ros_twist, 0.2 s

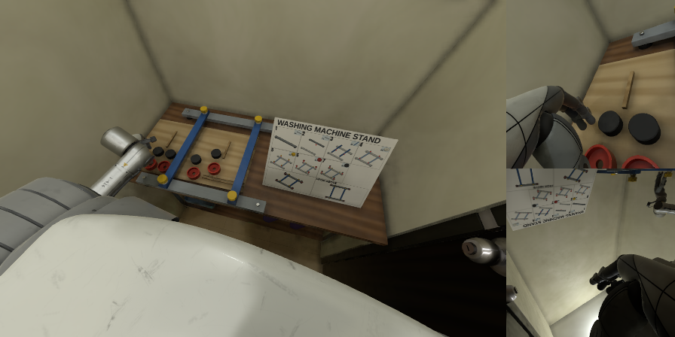R 79 -290 192, 44 -35 82, 51 85 9, 104, tips 9 -10 133, 25 112 135, 7 113 135, -11 113 131. L 376 632 81, 1 0 -100, -61 -79 0, 68, tips 12 -9 134, 26 -93 135, 7 -93 135, -11 -43 71. Base. Camera 112 28 719, 49 20 -85, 38 -93 0

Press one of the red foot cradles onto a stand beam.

right_twist: {linear: {x: 0.000, y: 0.000, z: 0.000}, angular: {x: 0.00, y: 0.00, z: 0.00}}
right_gripper: {position: 0.104}
right_thumb: {thumb_x: 0.000, thumb_y: 0.000, thumb_z: 0.000}
right_index: {index_x: 0.000, index_y: 0.000, index_z: 0.000}
right_middle: {middle_x: 0.000, middle_y: 0.000, middle_z: 0.000}
right_ring: {ring_x: 0.000, ring_y: 0.000, ring_z: 0.000}
left_twist: {linear: {x: -0.076, y: 0.049, z: -0.019}, angular: {x: 0.01, y: -0.02, z: 0.31}}
left_gripper: {position: 0.068}
left_thumb: {thumb_x: 0.000, thumb_y: 0.000, thumb_z: 0.000}
left_index: {index_x: 0.000, index_y: 0.000, index_z: 0.000}
left_middle: {middle_x: 0.000, middle_y: 0.000, middle_z: 0.000}
left_ring: {ring_x: 0.000, ring_y: 0.000, ring_z: 0.000}
cmd_vel: {linear: {x: 0.000, y: 0.000}, angular: {z: 0.00}}
